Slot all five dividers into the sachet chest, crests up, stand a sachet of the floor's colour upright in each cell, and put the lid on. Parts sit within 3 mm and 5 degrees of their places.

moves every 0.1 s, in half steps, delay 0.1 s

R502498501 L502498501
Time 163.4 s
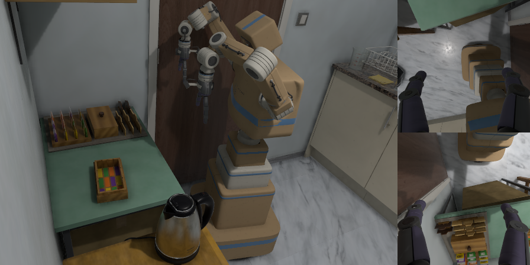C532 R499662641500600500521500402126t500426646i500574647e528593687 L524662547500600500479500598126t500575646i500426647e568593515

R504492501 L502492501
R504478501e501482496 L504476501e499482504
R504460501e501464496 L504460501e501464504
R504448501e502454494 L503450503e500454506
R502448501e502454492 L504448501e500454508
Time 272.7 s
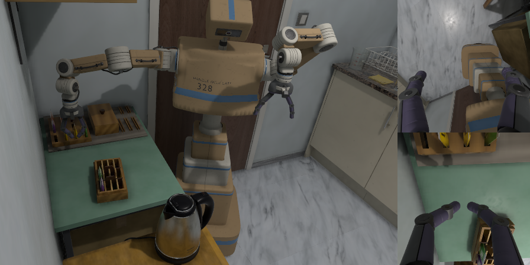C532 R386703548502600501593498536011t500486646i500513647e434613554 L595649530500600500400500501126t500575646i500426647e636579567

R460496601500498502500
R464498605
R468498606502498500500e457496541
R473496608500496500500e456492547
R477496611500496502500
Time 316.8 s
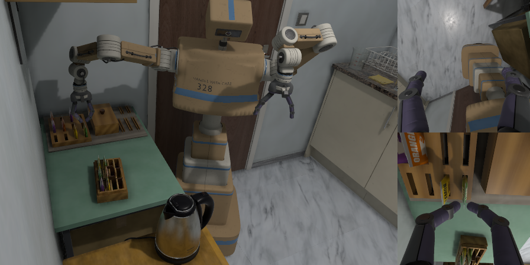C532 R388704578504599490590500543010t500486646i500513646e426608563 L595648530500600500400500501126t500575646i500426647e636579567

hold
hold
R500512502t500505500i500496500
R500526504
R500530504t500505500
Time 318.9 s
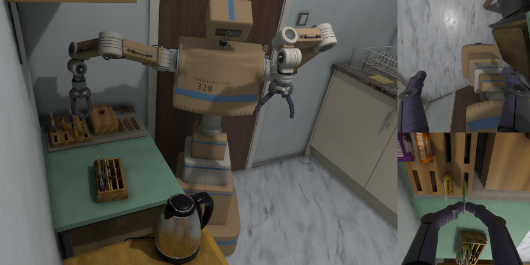C532 R388695573504599491590500543000t500495645i500508645e431602562 L595649530500600500400500501126t500575646i500426647e636579567

R510446419500502498500
R515470407500504498500
R524488404
R530496404500504500500
R536496402
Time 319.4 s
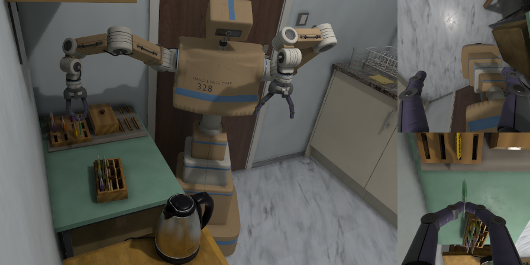C532 R393688548505600492592498540000t500495645i500508645e440599557 L595649530500600500400500501126t500575646i500426647e635579567

R542496405498504500500
R545496409
R551496410498504498500
R555496414
R561496416498504500500
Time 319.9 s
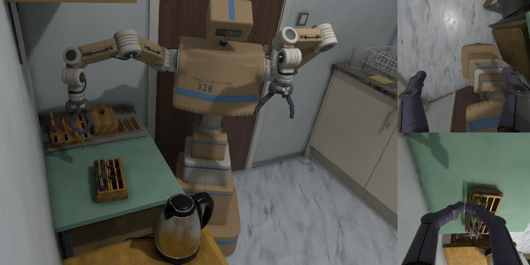C532 R405688523506599492593498537000t500495645i500508645e448600552 L595649530500600500400500501126t500575646i500426647e636579567

R564498421498504500500
R568496423
R572496425500502498500
R576496432500504498500
R579496434
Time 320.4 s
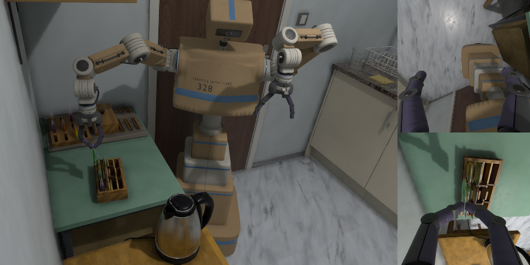C532 R423688502506600492594497534000t500495645i500508645e455602548 L595649530500600500400500501126t500575646i500426647e636579567

R581496440498502500500e525524482
R580496446498504500500e523528482
R570498457e515532483
R550498472e505526488
R525498488498500498500
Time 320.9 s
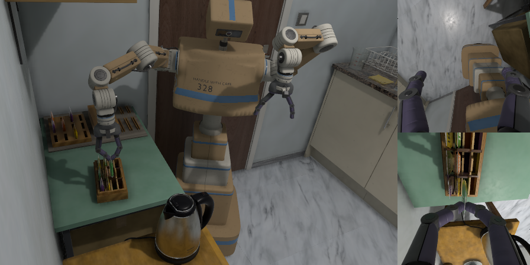C532 R442688488506600492595497532000t500495645i500508645e462608544 L595649530500600500400500501126t500575646i500426647e636579567

hold
hold
hold
hold
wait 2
R502498506
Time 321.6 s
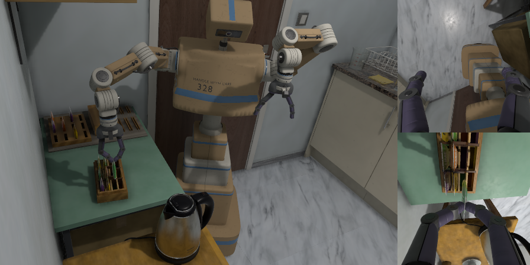C532 R442688488507599491595496532000t500495645i500508645e461608544 L595649530500600500400500501126t500575646i500426647e635579567

hold
hold
hold
R500512504
R500526504500500502500
R502530504
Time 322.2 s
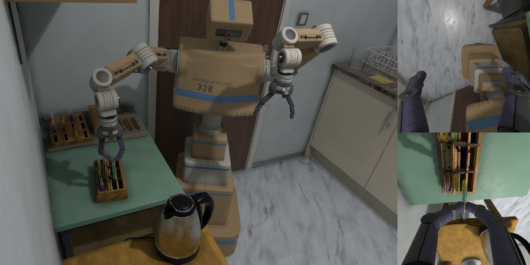C532 R442691488507599491595497532000t500495645i500508645e462610544 L595649530500600500400500501126t500575646i500426647e635579567

R502526504
R502524504
R502518504
R499518508
R499520510
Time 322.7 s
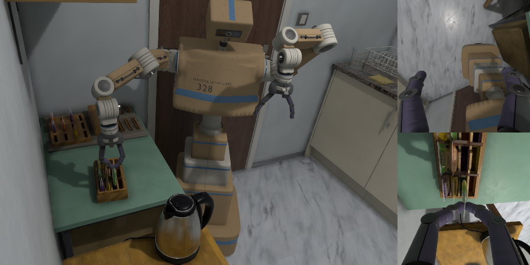C532 R442698488506599491595497532000t500495645i500508645e463613542 L595649530500600500400500501126t500575646i500426647e635579567

R499520508
R502522504
R502530502e497534492
R502538500e497542490
R502540502t500520489i500468480
